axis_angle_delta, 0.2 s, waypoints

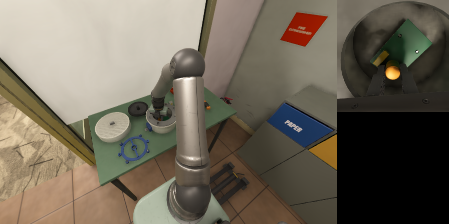R 506 -113 57, 1 0 -100, -69 -73 0, 24. Base. Camera 1 110 723, 59 -34 -73, -50 -86 0

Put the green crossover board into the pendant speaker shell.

position: 0.0 0.0 -0.4; gripper: 0.0
base: 0.0 0.0 0.0
